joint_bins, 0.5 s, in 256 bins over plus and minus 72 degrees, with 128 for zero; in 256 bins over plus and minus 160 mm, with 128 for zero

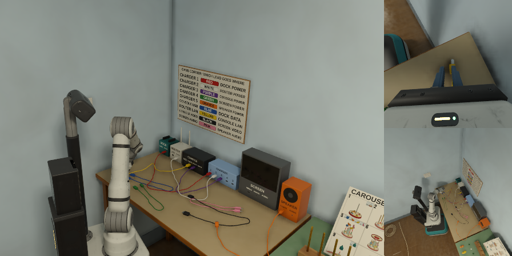R joints -61 17 115 41 48 -142, 198 470 29, -38 34 -86, 16 94 30, 17. Torso joints 282. Base. Camera -265 -1194 970, 46 81 -36, 87 -49 3

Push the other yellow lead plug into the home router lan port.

127 130 125 128 128 129 38 128 128 128 128
